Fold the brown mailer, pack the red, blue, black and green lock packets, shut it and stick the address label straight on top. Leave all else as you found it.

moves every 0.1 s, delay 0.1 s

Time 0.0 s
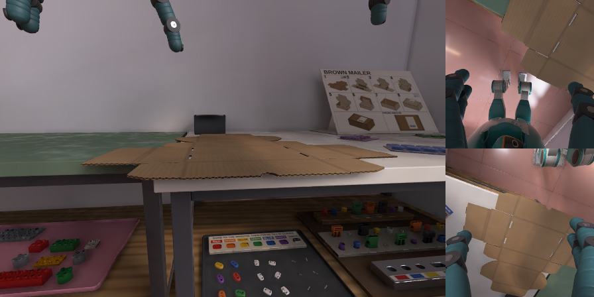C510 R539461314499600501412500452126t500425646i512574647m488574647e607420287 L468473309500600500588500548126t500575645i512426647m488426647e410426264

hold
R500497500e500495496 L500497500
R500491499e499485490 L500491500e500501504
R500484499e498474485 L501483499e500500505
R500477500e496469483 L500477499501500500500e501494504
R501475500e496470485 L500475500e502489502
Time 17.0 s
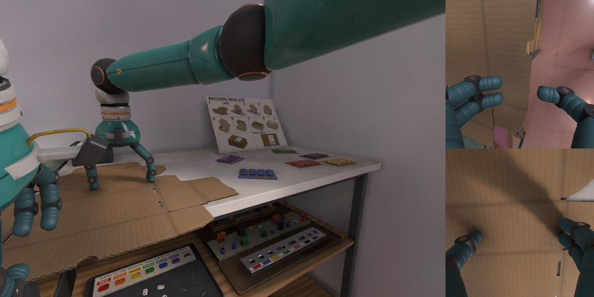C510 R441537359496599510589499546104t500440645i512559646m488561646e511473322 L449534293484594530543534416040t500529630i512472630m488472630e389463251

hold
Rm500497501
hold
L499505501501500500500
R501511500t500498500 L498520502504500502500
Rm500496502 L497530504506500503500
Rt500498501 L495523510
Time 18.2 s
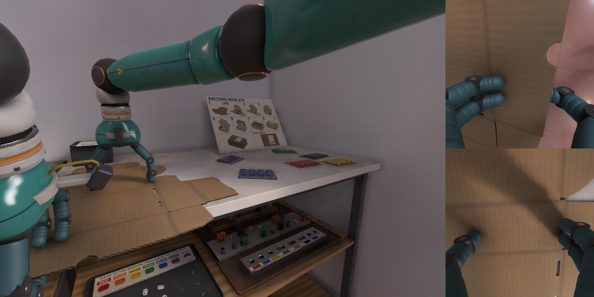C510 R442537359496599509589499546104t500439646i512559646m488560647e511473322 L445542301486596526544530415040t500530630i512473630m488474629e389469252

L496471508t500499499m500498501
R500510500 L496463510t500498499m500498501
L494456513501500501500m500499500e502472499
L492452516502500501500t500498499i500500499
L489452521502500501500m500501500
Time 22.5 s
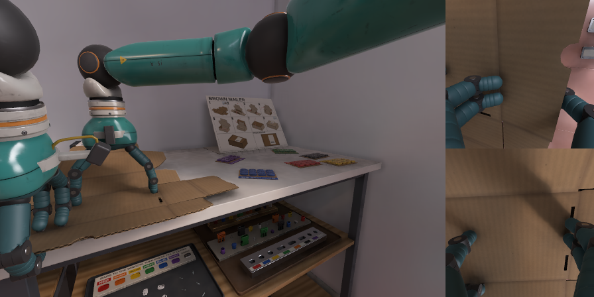C510 R448536339501600500589500546118t500432645i512567646m488568647e521473327 L444538303490598518545520413041t500530630i512472630m488472631e389465251

R500512500
R500513500 Lt500498499
R500514500
R500515500 Lt500497498
hold
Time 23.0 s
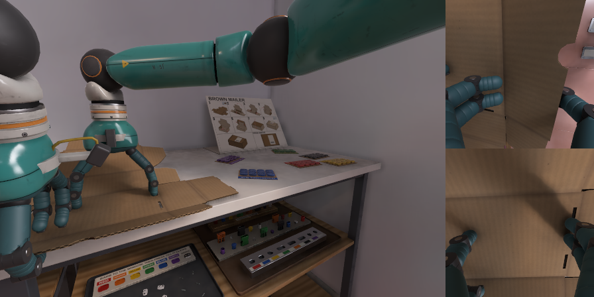C510 R448537339499600499589501546118t500432646i512567646m488568646e521474327 L443538303490598518545521413041t500530631i512472630m488472631e389465251

Rt500499499m500498501
Lt500497497
hold
R501514501m500497502 L498495501502498498500
R501516501 L494485504508489496500t500498497
R501517501m500496502 L490478507513481494500
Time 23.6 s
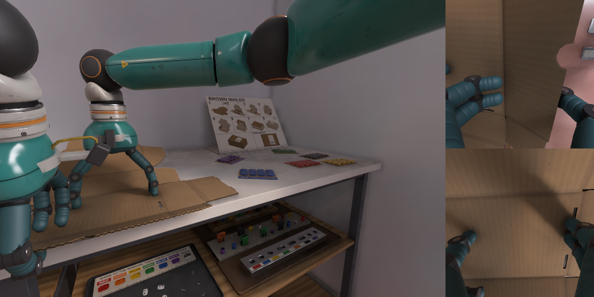C510 R448537339500600499589501546119t500432645i512567646m488568646e521474327 L443538303491598520546522414040t500529630i512472630m488472631e388465251

Ri500499501 L488477510515479492500
R501518501t500498501 L485479514516479490500
L483484520515481489500t500496497
L482491524512485491500t500495497
Rm500496502 L482499529507491495500e498502497
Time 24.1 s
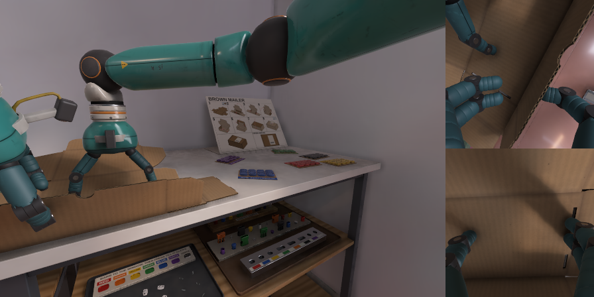C510 R448537339499600499589501546118t500432646i512567647m488568646e521474327 L437527310494590543577532445042t500531629i512472630m488472631e381464241

L483506530t500495498
Rm500495502 L485513527
L488516521500500500500t500497500
Rt500498499 L493511512t500498501
L498502501500500500500t500498503
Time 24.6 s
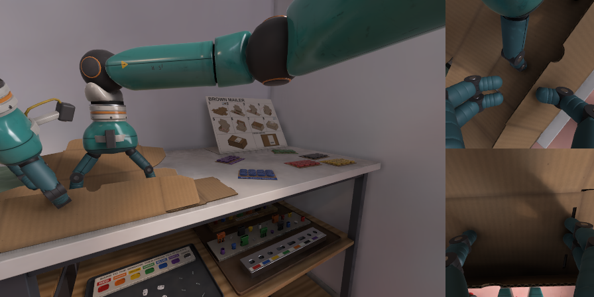C510 R448537339499600499589501546118t500432646i512567647m488568647e521474327 L430529323494587548583531453038t500527626i512472630m488472631e381467242

Ri500500499 L505494487t500499503
L514491473498502502500t500499503
L521497465492509506500t500501502
L521498466488513508500t500507503i500495502m500494501
L519480470491510506500t500513510i500486513m500486513
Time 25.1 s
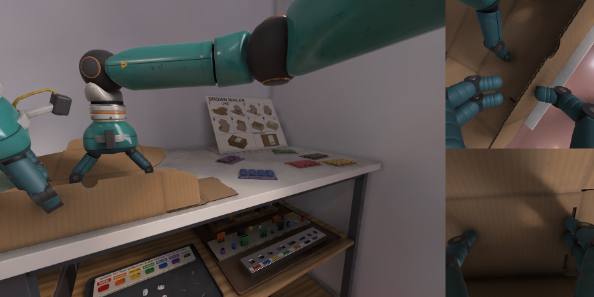C510 R448537340500600500589500546118t500432645i512567646m488568647e521474327 L435526312494589545579532447037t500526629i512472630m488472631e381464241

Rm500494501 L508463477496503500500t500521515i500486514m500485514e499473493
L486463488502495492500t500516512e486477470
Rt500499500 L465471497506488485500i500492505m500492505
Ri500500501 L451483501509483480500i500495503
R500519500 L446491502511481478500
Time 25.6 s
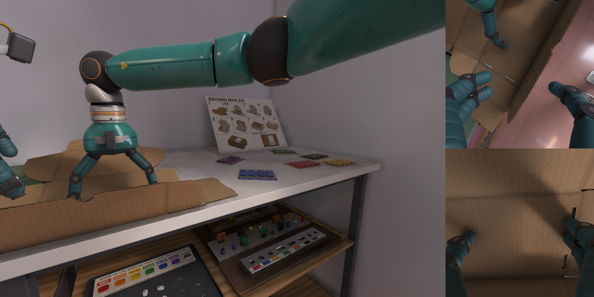C510 R448538339500600499589501546119t500431645i512567646m488567646e521474327 L434511302499590543581526447076t500548645i512455645m488455645e376455230

Rm500494503 L446494504512480477500t500501500
Rt500499501 L447496509511480476500
Rt500499501 L451501517510482475500
L456507526509483474500
L464514538508484474500e498517505
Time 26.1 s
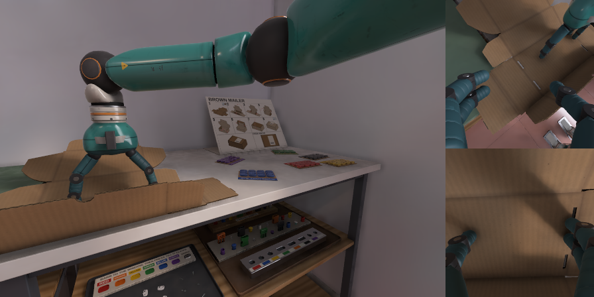C510 R448538339499600500589501546119t500432646i512567647m488568646e521474327 L406508306517575564598492483081t500550646i512452647m488451647e369457200

Rt500499500m500493503 L471519548507486473500e499525522
L478523554505488473500
L481525556505489474500
Ri500499500 L483526556505490475500
Rm500492502 L484525553505490476500
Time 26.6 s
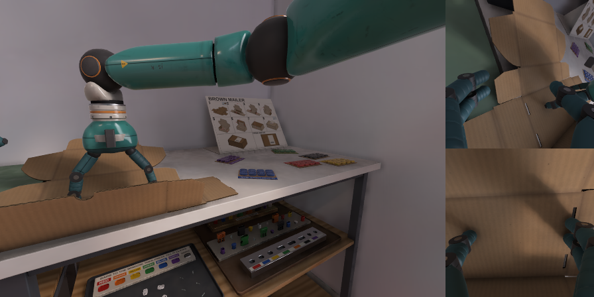C510 R448537339500600500589501546118t500432646i512567647m488568647e521474327 L391516331532554578584446504081t500550646i512452647m488452647e369473212

L487522546504492479500
L491517535503494485500
R500519500t500499500 L496510519502497492500
hold
hold
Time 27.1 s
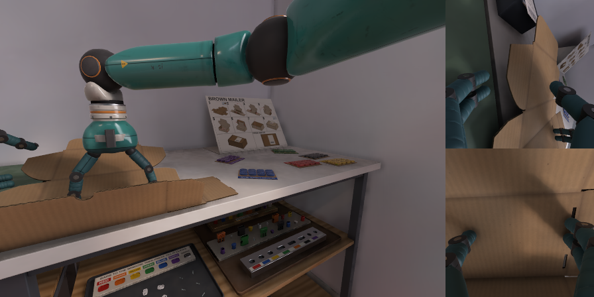C510 R448537339500600499589501546118t500432646i512567647m488567647e521474327 L385525351536538585561421509081t500550646i512452647m488452647e379493229

Rm500492502
hold
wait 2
L499503502
hold
Rm500491503
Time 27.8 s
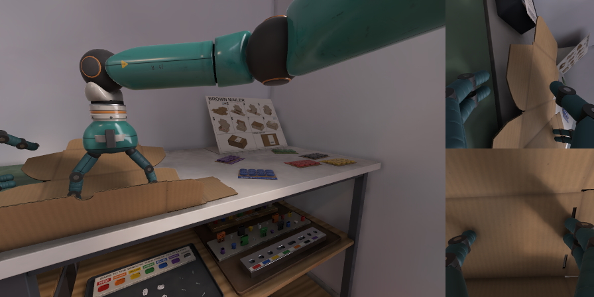C510 R448537339500600499589501546119t500432646i512567647m488568646e521474327 L385525351536538585561421509081t500550646i512452647m488452647e379494229

hold
L499502502
L505502512
L513502527
L516501533
Rt500498500i500502500m500493503 L515502531
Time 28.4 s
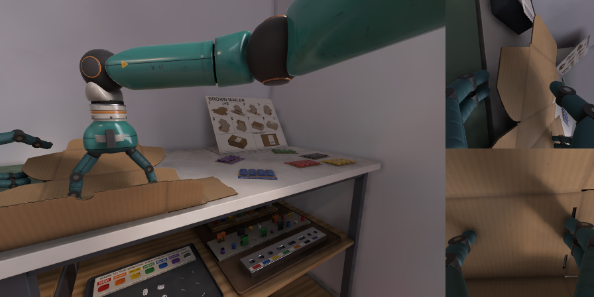C510 R448537339500600499589501546118t500432646i512567647m488568646e521474327 L389525358537537585561421509081t500550646i512452647m488452647e382494234

R501513500t500497500 L512500527500501502500
R503504500499500499500i500503500 L510498522500502503500
R504489501499499499500t500497499m500494502 L507497514500502503500
R505470502500497501500t500501500i500498500
R516466507503489507500t500511500i500489500m500494498 L501499500
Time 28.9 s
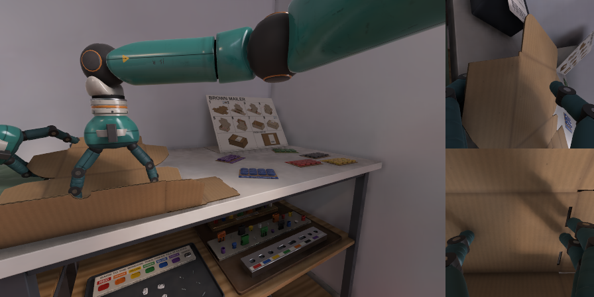C510 R449533339501600499588500547120t500429645i512570647m488562649e522473327 L395524369537539584564423507081t500550646i512452647m488451647e391492247

R532478512505479511500t500510503i500494502m500500499
R542489517506474514500t500500499i500500499m500505498
R542493518506472515500t500501499i500497499m500499498
R540496516506472515500i500498499m500498499
R538500515507473515500t500504500i500496500m500496500
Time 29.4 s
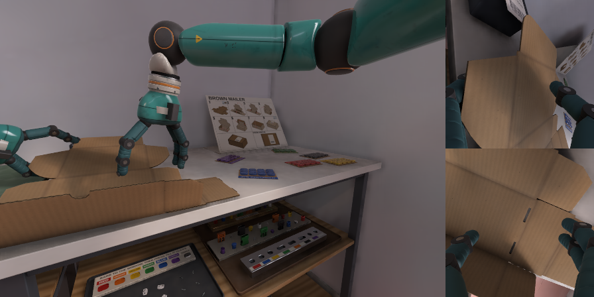C510 R467523347476597506559510580107t500436646i512562647m488560647e551468333 L395524368537539584564424507081t500550646i512452647m488451647e391492247

R535506513510473515500t500506501i500495501m500496501
R530512511512474514500t500518502i500486502m500487502
R525519508512476513500t500501500i500499500m500500499
R521524506512478512500t500505500i500495500m500495500
R515525503508485509500t500493499i500505499m500506499
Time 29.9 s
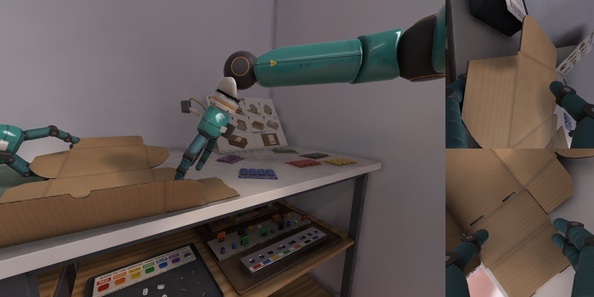C510 R484528354449586507514500599090t500446647i512554648m488553647e582472328 L395524368537539584564423507081t500550646i512452647m488452647e391492247

R507524500503494504500t500495499i500504499
R501517499
R500508499500500500500
Rm500502500
hold
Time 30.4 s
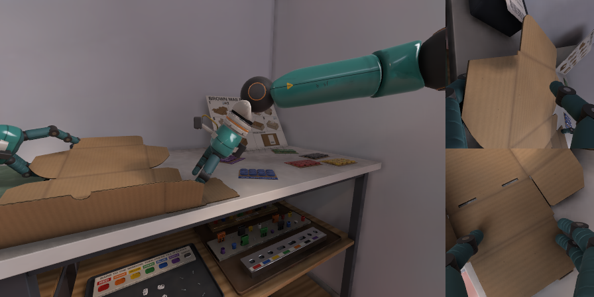C510 R486535354443582508504494600099t500442646i512558647m488557647e589476325 L395524368537539584564424507081t500550646i512452647m488452647e391492248

hold
Rm500502500
hold
Rt500499500 L500500500
hold
L500500500
Rt500498500m500503500
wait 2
R501509500
R501512500t500498499m500503500
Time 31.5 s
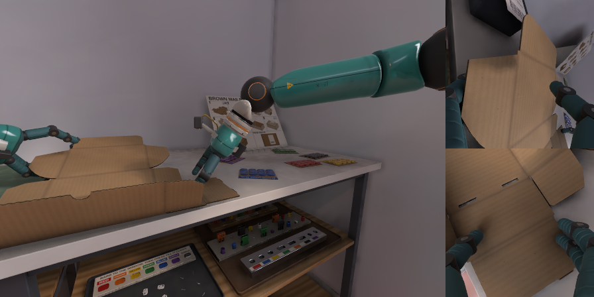C510 R486535354443582508504494600099t500441646i512558647m488557647e589476325 L395524368537539584564423507081t500550646i512452647m488452647e391492247

R501515499
R501517499
R501518499m500504500
hold
R501519499t500499501
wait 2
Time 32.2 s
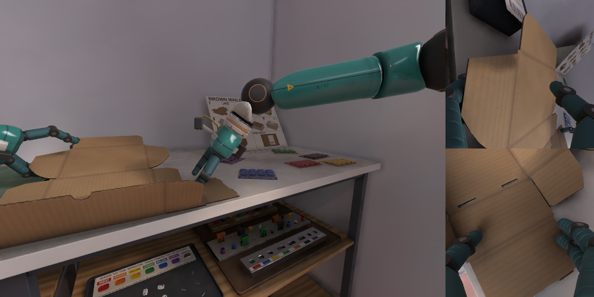C510 R486536355442581508505493600100t500441645i512558647m488558646e589476325 L395524368537539584564424507081t500550646i512452647m488452647e391492248

Rt500499501 L504484503501510507500
R501520500 L510467502503520514500
L513458491505522517500
Rt500499501 L514458476506521518500m500501500
Rm500504501 L515462465507521518500
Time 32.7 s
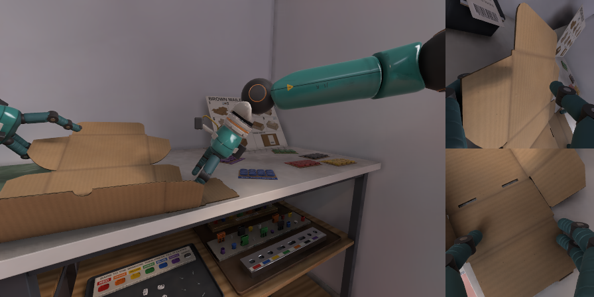C510 R486536355442581508505494600100t500440645i512558647m488558646e589477325 L399512366549542576575435488081t500550646i512452647m488451646e391485250

L516469459507521517500m500502501
L517478455507520514500e476486466
L518484452507518512500
L519493450506517509500m500502500
L519500450505516508500m500503500
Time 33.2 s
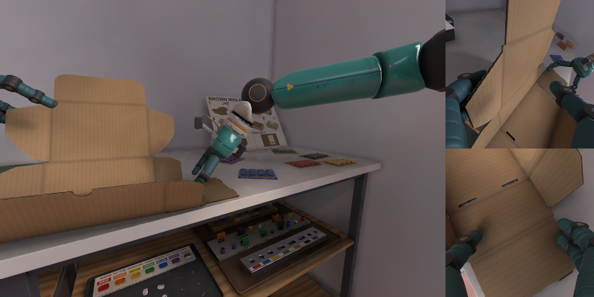C510 R486535355442581508505494600100t500441646i512558647m488558647e589476325 L408496343561549563579464451081t500550646i512452647m488451647e377476233

L518509450505516508500
L517516451505517508500
L516525455505515506500m500504500
L516532459503512505500
L513533468501507504500e496502474
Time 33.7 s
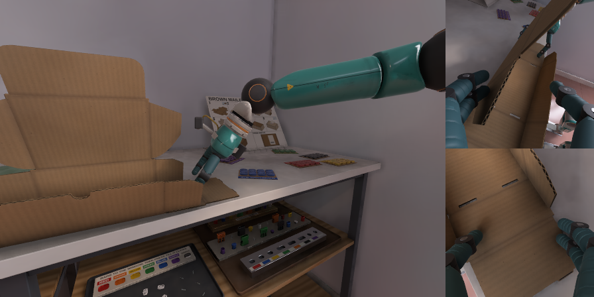C510 R486535355442581508505494600100t500441646i512558647m488558647e589476325 L418501314569553549565482427081t500550646i512452647m488452647e370478212

L510529478499503502500e498502482
L506518489e499502490
Rm500504500 Le500501497
hold
Lm500501500
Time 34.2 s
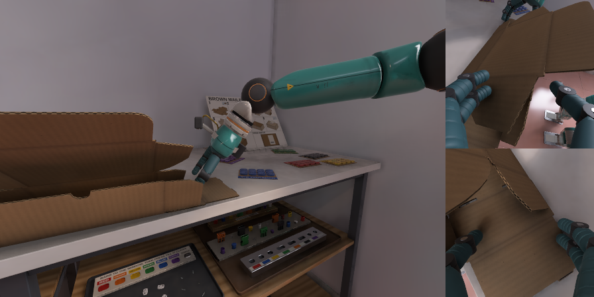C510 R486535355442581508505494600100t500441646i512558647m488558647e589476325 L423513303570555545561485422080t500550646i512452647m488453647e369479204

hold
Rt500499500 L498500504m500500499
Rt500499500 L495489514500499499500
Rt500499500 L490477526500498498500m500499500
Rt500499500 L486470539498494495500
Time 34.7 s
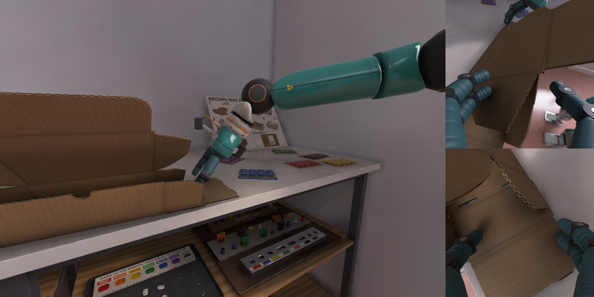C510 R486536355442581508505494600100t500441646i512558647m488558647e589477325 L422509306570554546562485423080t500550646i512452647m488453646e369480206

Rt500499500m500504499 L483470549495488493500m500499500
Rt500500501 L481477555494484492500
Rt500500501 L480485559494482491500
L479496561493482491500e515496541
R501518499t500498500i500502500m500507500 L477504559494482491500t500504500i500496500m500496501
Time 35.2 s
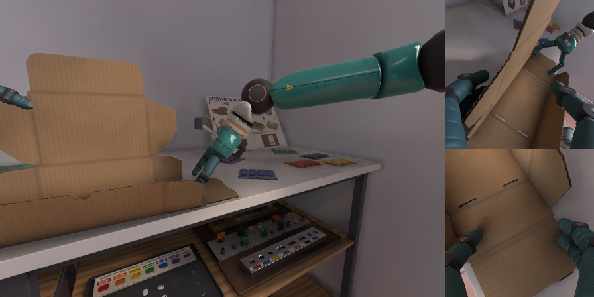C510 R486536355442581507504494600100t500441646i512558647m488558646e589477325 L412496334565550558575468443081t500550646i512452647m488452646e374478225

R502509499499500497500t500497500 L473513545494483490500t500512500i500487500m500486501
R502498499498500497500i500502500m500507501 L469519527493485490500t500504500i500501500m500499501
R499482499497504497500t500496500 L465519499494491493500t500495500m500505500
R491468496496508496500t500505500i500496500m500496501 L465518475496498496500t500492499
R482474490495514493500t500514500i500488500m500488500 L473526467493506494500
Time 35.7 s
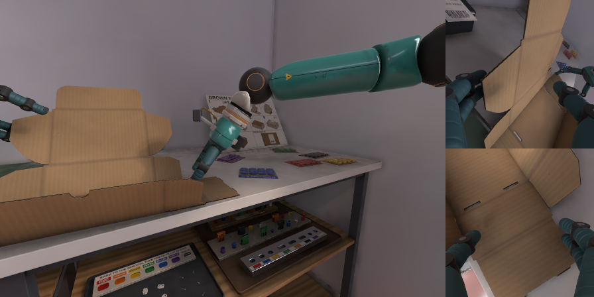C510 R486530353445583507508497600108t500438646i512560647m488565647e588474325 L396503346558548566580450466086t500552646i512451647m488449647e380479236

R475488486493521490500t500513500i500488500 L486536471489514491500i500501500
R475497487492522489500i500489500m500489500 L495533480490515492500
R479498490493519491500i500495500m500489500 L498523486492511494500
R482498490494516492500t500502500i500496500m500495500 L499517489494508496500
R480498489494517492500t500504500m500495500 L500515491495507497500
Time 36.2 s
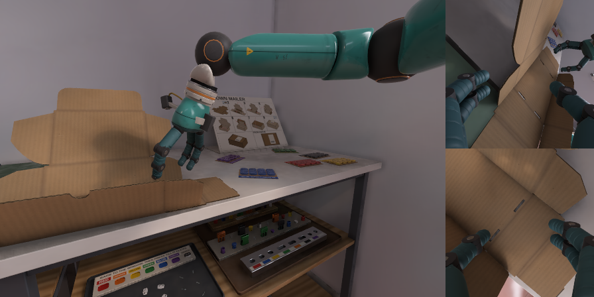C510 R474524347463592511542506591078t500451646i512546647m488548647e572472331 L390518333576547545564435460081t500549645i512452647m488451647e384483242

R475501488494523490500t500499500i500495500m500496500e453496505 L501508495
R471503488494527489500i500499500m500499500e445495502 L501503499
R470505488495529488500t500501500i500498500m500498500 Le502498503
R473510490497529488500t500514499i500491499m500490499 Le501500503
R478517492498524490500t500503500i500501500m500499500
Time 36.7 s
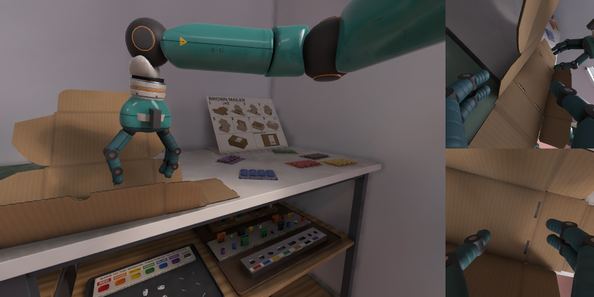C510 R460527341487599511579503561073t500453646i512542647m488544647e545471333 L391521331579547540561432459081t500549645i512452647m488451647e391483250

R484522495499517494500t500500499m500501500
R492524497500509497500t500495500
R499521499500503499500t500498500i500503500m500502500 L500500500
R501512500
hold
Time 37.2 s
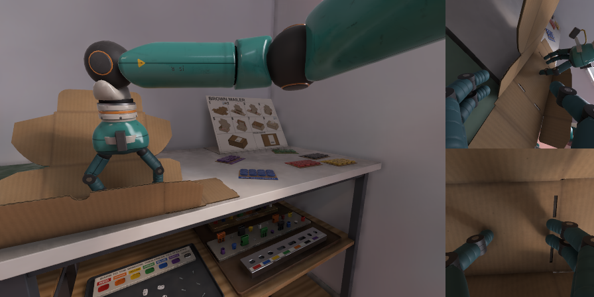C510 R455536338498599511591497542070t500456645i512543647m488543646e530475330 L390521331579547540561432459081t500549645i512452647m488451647e390483250

hold
Rt500499501
Rt500498501
R501508500
R501511500
R501513501
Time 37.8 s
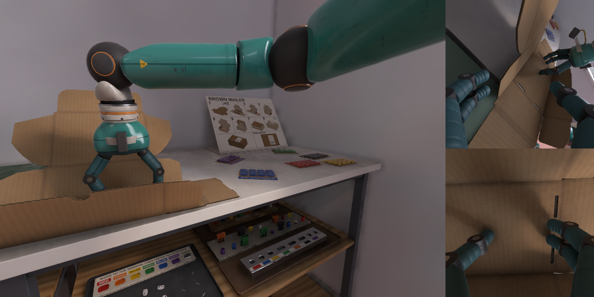C510 R455537338497599511591498542070t500456645i512544647m488544646e531476330 L391521331579547540561432459081t500549645i512452647m488451647e390483250

R501515501t500497500
R502516501t500496501
hold
Rm500500501
Rt500495501
Rm500500502
Rt500494501
Rm500500502 L503502504
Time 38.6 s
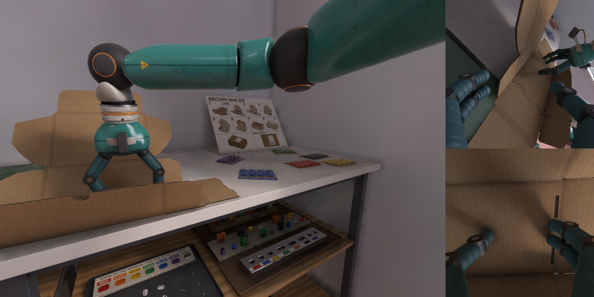C510 R454537339496599511590499543070t500456645i512544647m488544646e531476330 L391521331579547540561432459081t500549645i512452647m488451647e390483251

R501517500 L515506511
Rt500494501 L524509514499500499500
L525506507498499498500
Rt500493501 L522502498497498498500
L520496490495494496500
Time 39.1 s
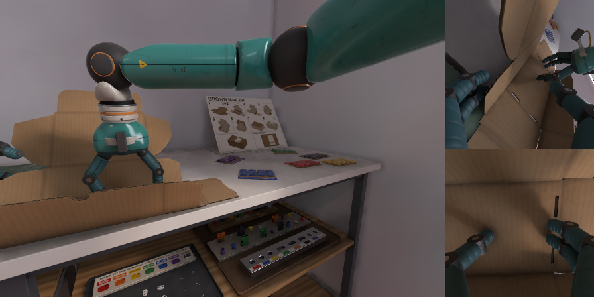C510 R454537339497599511591498542070t500456645i512544647m488544646e530476330 L401523334579547540561431461081t500549645i512452647m488451647e388487247

Rt500492501 L522490486491490493500
L526488485489488492500
L534491492490488492500m500503500e484496470
Rt500491501 L538495501493489492500m500504500
L537502510499491495500m500505499
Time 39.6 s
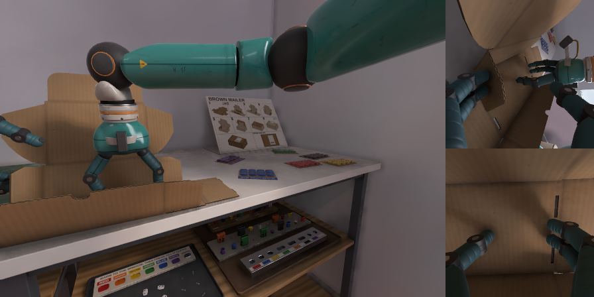C510 R454536339497599511591498542070t500457645i512544647m488544647e530476330 L415518329575545548558420485082t500549645i512451647m488450647e377488228

L533508518503493498500m500502500
R502516501t500491501 L525514523504494500500m500499500
Rt500491501 L515514521504496501500i500502500m500499500
R501516500t500491501 L506508512
Rt500495500i500499500m500499500 L495500499499500500500
